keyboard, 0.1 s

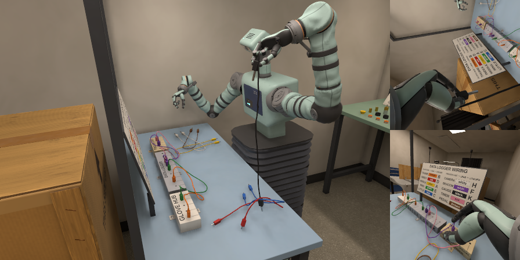R -112 477 1445, 18 77 -61, -83 -21 -51, 14, tips 13 21 105, 13 58 105, 6 36 63. L 173 129 756, -61 59 -54, 71 8 -70, 3, tips 14 -28 104, 14 -50 105, 5 -38 52. Base. Camera 1535, -2 40 92, 100 5 0

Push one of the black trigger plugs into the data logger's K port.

L> d4 r1 w4 i1 q1 j1 x3
